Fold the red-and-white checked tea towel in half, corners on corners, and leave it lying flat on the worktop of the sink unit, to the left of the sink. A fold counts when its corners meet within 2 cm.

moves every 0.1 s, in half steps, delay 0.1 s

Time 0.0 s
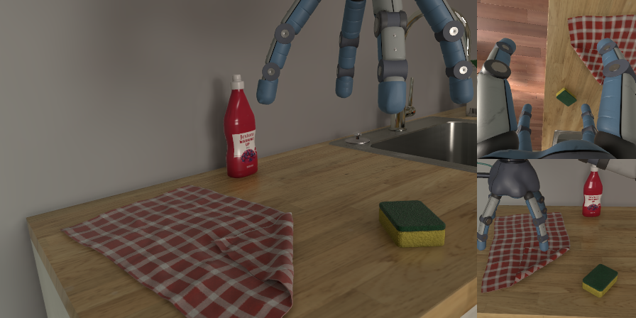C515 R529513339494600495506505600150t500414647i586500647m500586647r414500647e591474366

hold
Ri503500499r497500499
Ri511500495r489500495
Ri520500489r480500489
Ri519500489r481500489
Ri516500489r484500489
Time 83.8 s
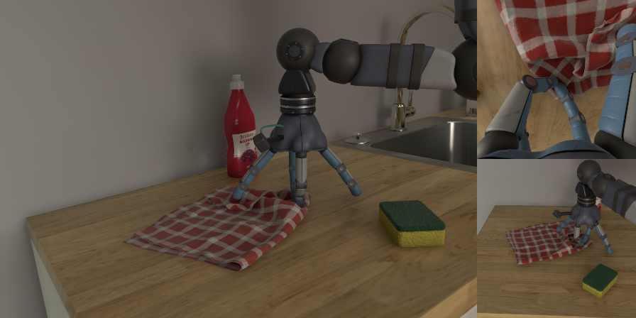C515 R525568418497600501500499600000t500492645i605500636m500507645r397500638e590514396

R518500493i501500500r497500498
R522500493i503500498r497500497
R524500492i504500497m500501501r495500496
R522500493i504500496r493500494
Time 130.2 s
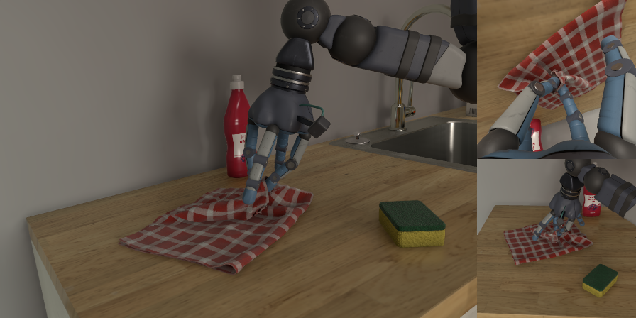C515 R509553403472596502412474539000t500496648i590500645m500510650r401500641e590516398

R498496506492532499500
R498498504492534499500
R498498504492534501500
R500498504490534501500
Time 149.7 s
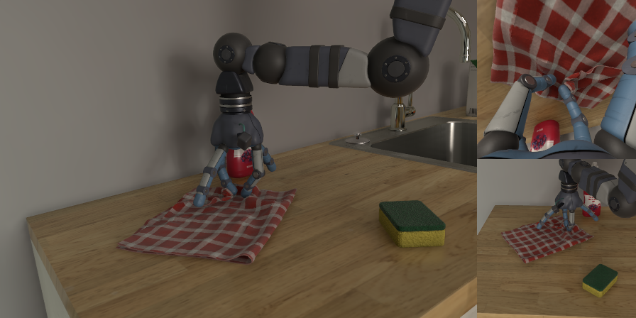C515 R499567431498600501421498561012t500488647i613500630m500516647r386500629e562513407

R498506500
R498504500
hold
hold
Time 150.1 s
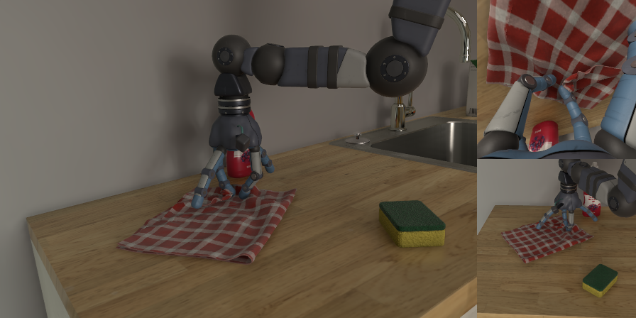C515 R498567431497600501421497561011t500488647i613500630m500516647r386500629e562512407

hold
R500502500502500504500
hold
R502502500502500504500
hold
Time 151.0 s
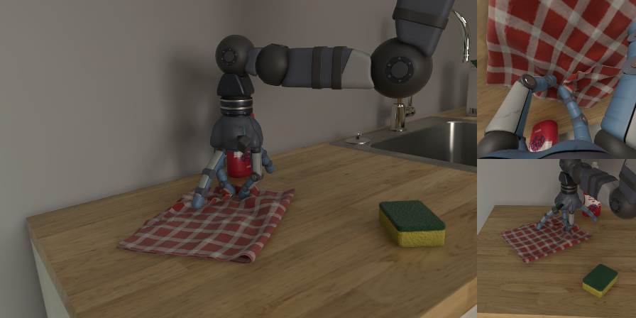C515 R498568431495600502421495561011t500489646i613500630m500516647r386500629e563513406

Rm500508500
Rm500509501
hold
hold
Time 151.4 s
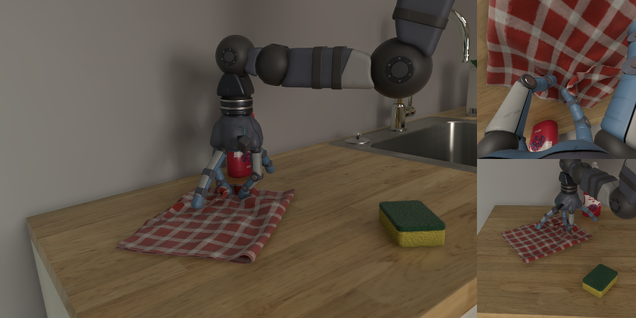C515 R498568431495600502421495561021t500489646i613500630m500526647r386500629e563513406

hold
hold
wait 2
R500504500500492500500
R500504498500484500500
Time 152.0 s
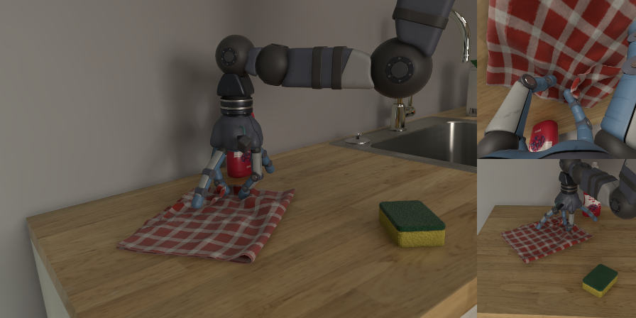C515 R498568431495600502419495559024t500489646i613500630m500529647r386500629e563513406

R500504498502480500500
R500504500502478500500
R500504500
R500504500500496500500
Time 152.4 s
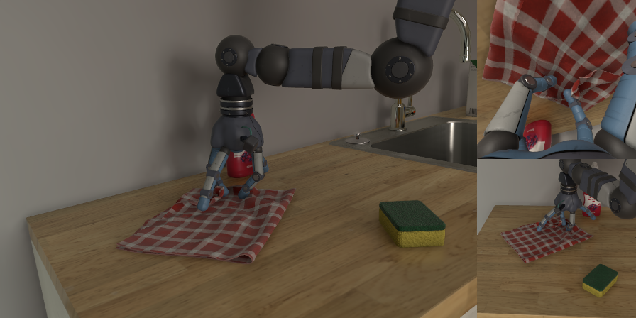C515 R498568431495600502413494548023t500490646i613500630m500529647r386500629e563513406

hold
hold
Rm500510500
hold
Rm500510500
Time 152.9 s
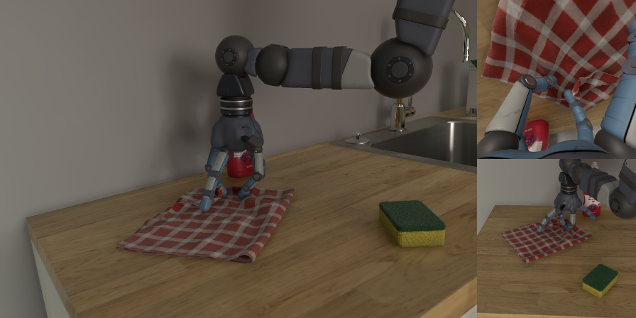C515 R498568430495600502412494548030t500490646i613500630m500536647r386500629e563513406

hold
hold
hold
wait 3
Rm500514500
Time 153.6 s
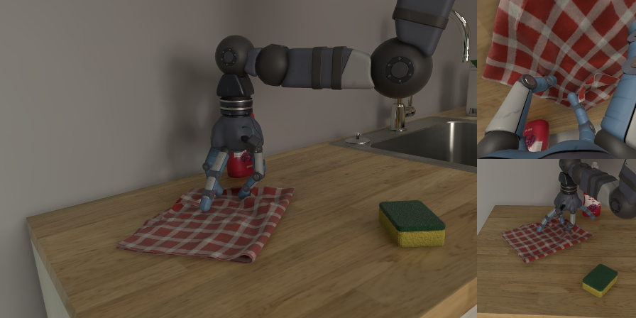C515 R498568430495600502412494548035t500490646i613500630m500541647r386500629e563513406

hold
hold
hold
hold
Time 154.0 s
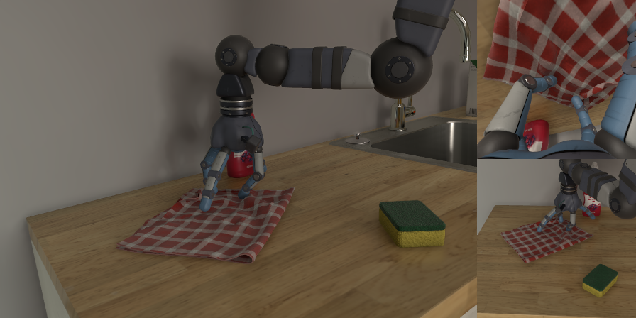C515 R498568430495600502412494548048t500490646i613500630m500554647r386500629e563513406

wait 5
R500504500500496498500
R498504500500492496500
hold
hold
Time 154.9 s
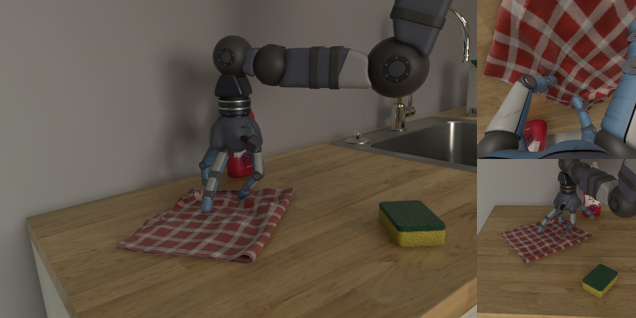C515 R497568430496600502411496545048t500490646i613500630m500554647r386500629e562513406

hold
hold
Rm500514500
hold
Rm500513499
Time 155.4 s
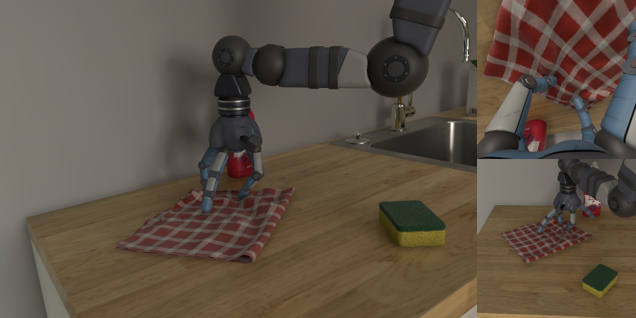C515 R497568430496600502411496545060t500490646i613500630m500566647r386500629e562513406

hold
hold
hold
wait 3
R502504500498500498500
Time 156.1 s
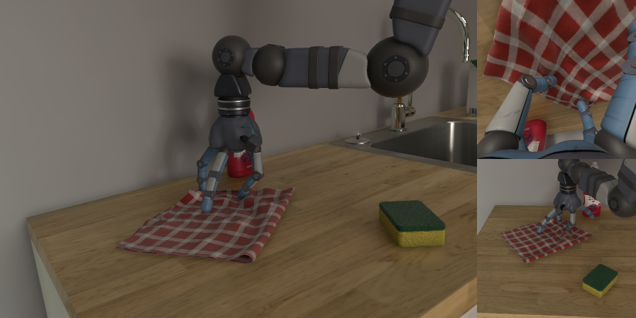C515 R497568430496600502411496545064t500490646i613500630m500570646r386500629e562513406

R502504500498500496500
hold
R500504500500500498500
hold
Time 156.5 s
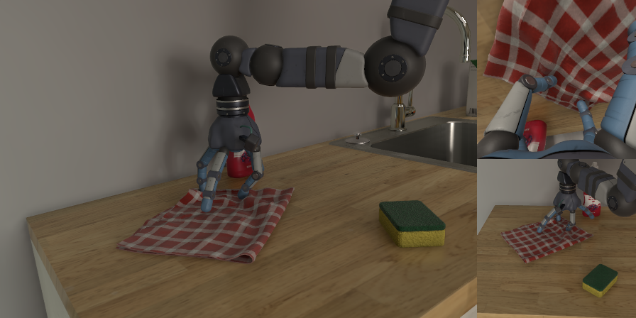C515 R498568430498600501411498545064t500490645i613500630m500570646r386500629e561512407

hold
R502504500
Rm500504501
hold
Rm500504501
Rm500505500
Rm500506500
Rm500506499
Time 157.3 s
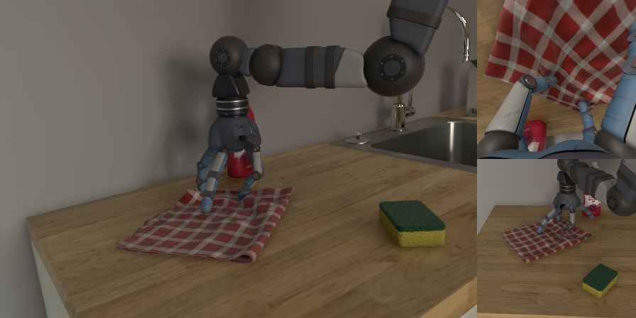C515 R498568430498600500410498545073t500490645i613500630m500579647r386500629e561512407

Rm500505499
hold
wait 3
R500504500500502498500
hold
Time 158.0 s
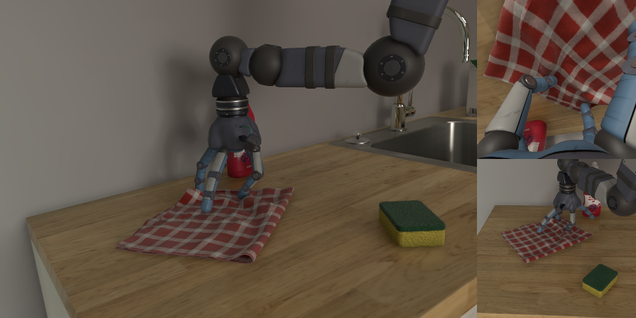C515 R497568430499600500411499545075t500490645i613500630m500582646r386500629e561512407

R500504500500502498500
hold
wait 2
Rm500507498
hold
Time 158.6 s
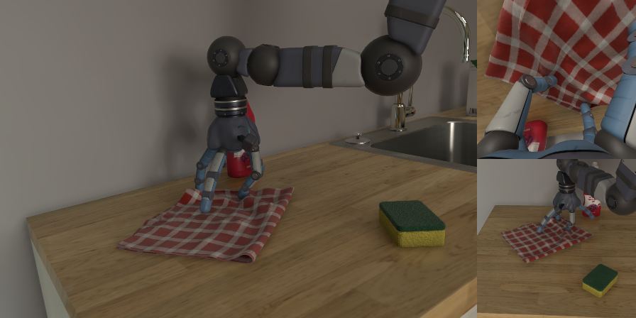C515 R497568430500600500411500546076t500490645i613500630m500582646r386500629e560512407

Rm500507498
Rm500505498
Rm500504499
hold
hold
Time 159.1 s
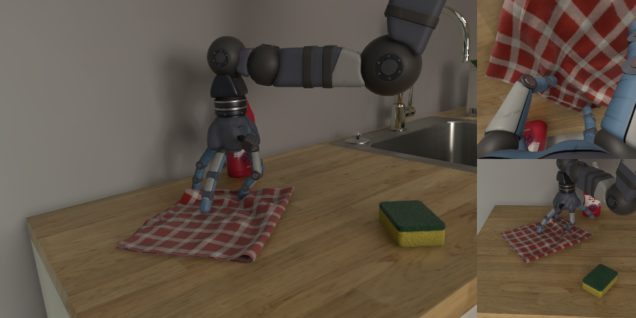C515 R497568430500600500411500546086t500490645i613500630m500592644r386500629e560512407

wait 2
R502504502500514500500
R502504502498526500500
R502504502498518500500
R502504500500506500500
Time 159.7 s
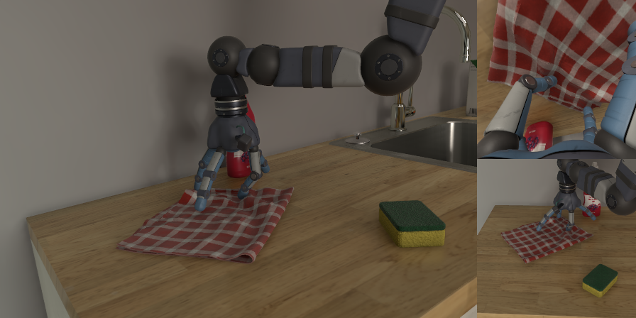C515 R498568431500600499417500556086t500490645i613500630m500592644r386500629e560512407

hold
hold
R502504500500512500500
R502504502502522500500
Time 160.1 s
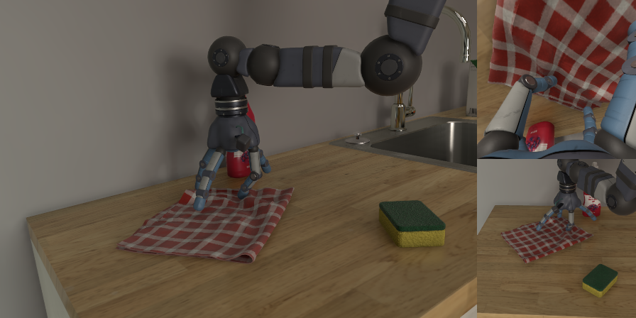C515 R498568431500600500421500561086t500490645i613500630m500592644r386500629e560512407

R502504500502516500500
hold
hold
Rm500508495
Rm500515490
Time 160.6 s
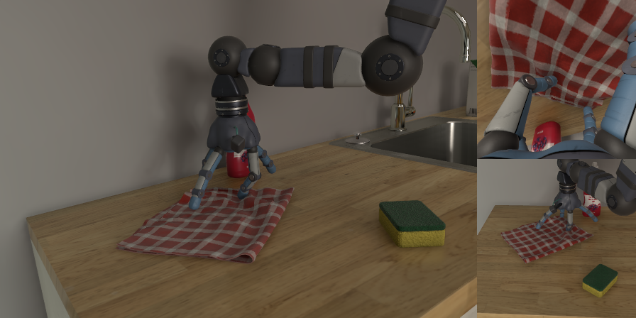C515 R498568431500600501424500565086t500490645i613500630m500593644r386500629e560512407

Rm500515490
Rm500515489
hold
hold
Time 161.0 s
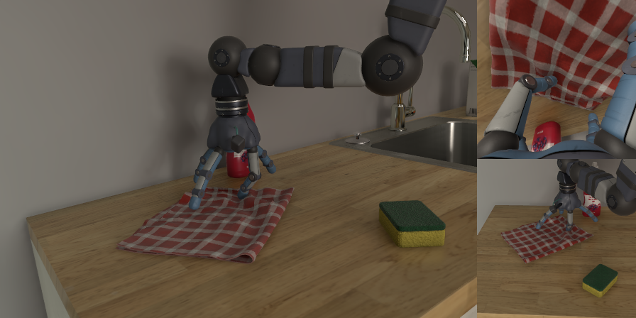C515 R498568431500600500424500565105t500490645i613500630m500612630r386500629e560512407

hold
hold
hold
R502494500
R500484500500500502500
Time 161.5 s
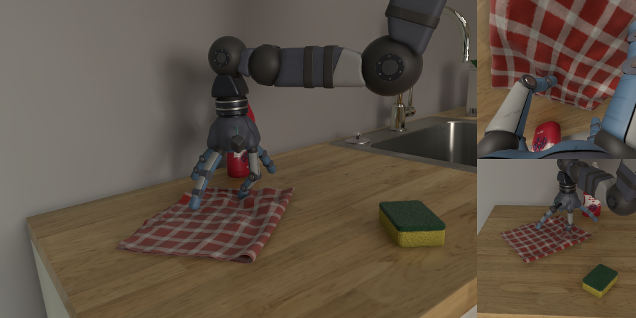C515 R498567431500600500424500565108t500489646i613500630m500614629r386500629e560512407

R494478500500504502500
R488478501500508502500
R480486501500512500500
R476494500500516500500
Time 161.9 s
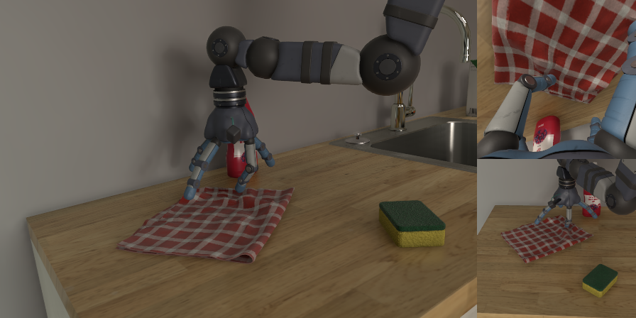C515 R496563431499600501427499569110t500488647i613500630m500614629r386500629e558511408

R472496500500518500500
R474498500498518500500
R474498500500516500500
R476500500500514500500
